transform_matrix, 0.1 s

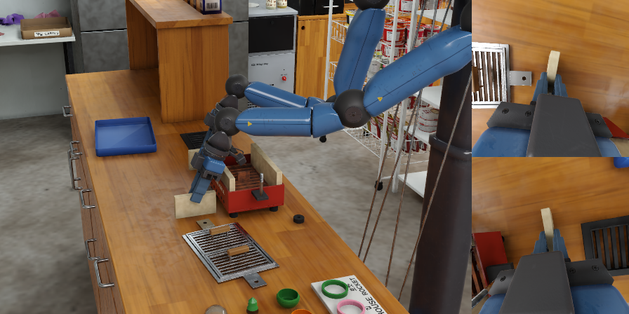R 516 -411 59, 45 -7 -89, -14 -99 0, 15. L 665 -138 58, 42 -6 -90, -13 -99 1, 15. Base. Camera 1221 1281 839, -39 -83 -40, -90 43 0
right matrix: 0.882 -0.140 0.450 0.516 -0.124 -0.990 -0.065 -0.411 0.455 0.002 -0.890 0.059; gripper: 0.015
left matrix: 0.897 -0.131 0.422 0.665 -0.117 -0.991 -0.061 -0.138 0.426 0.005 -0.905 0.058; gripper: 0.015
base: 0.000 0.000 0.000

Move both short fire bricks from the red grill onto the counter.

right matrix: 0.882 -0.141 0.449 0.515 -0.125 -0.990 -0.065 -0.412 0.454 0.001 -0.891 0.059; gripper: 0.032
left matrix: 0.897 -0.131 0.422 0.665 -0.116 -0.991 -0.061 -0.138 0.426 0.006 -0.905 0.058; gripper: 0.032
